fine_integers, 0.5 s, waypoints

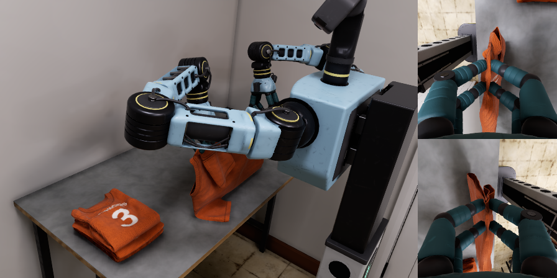R 326 -194 258, -24 0 -97, -97 -1 24, 1, tips 18 -9 129, 19 8 129, -19 8 129, -19 -8 129. L 324 160 258, -24 0 -97, 97 1 -24, 0, tips 19 9 129, 19 -7 129, -19 -8 129, -19 8 129. Base. Camera -219 893 747, 52 -72 -45, -79 -61 8
32582,-19405,25785,21013,-20812,-2628,114,1840,-892,12884,1857,843,12899,-1857,823,12872,-1857,-802,12860,32399,15998,25794,-20830,-21014,2567,0,1862,903,12900,1857,-689,12880,-1857,-754,12923,-1857,752,12892,0,0,0

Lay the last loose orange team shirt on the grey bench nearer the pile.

47793,-19368,11998,21415,-21179,-1884,0,1844,1483,11405,1857,-2664,10292,-1857,-2570,10273,-1857,2563,10283,47682,16121,11962,-21219,-21404,1797,0,1867,-1461,11434,1857,2756,10230,-1857,2742,10223,-1857,-2724,10202,7,-11,2
